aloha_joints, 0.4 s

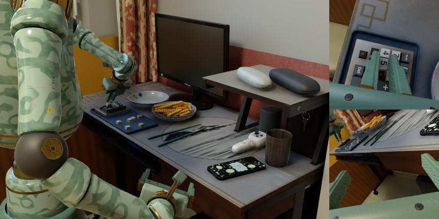R joints -13 37 -12 73 -57 75 -136, 317 -267 48, 50 86 -10, 82 -51 -27, 110. L joints 47 53 -80 99 86 -127 22, 340 416 66, -17 60 -79, 96 26 -1, 15. Torso joints 386. Base. Camera -30 -1086 579, 36 87 -35, 92 -38 -1
[0.813, 0.930, -1.404, 1.724, 1.502, -2.213, 0.388, 0.14, -0.222, 0.648, -0.218, 1.278, -0.992, 1.308, -2.368, 1.00, 0.386, 0.000, 0.000, 0.000]

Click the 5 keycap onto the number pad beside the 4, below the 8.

[0.805, 0.925, -1.403, 1.708, 1.481, -2.193, 0.369, 0.00, -0.222, 0.649, -0.218, 1.278, -0.992, 1.308, -2.368, 1.00, 0.386, 0.000, 0.000, 0.000]
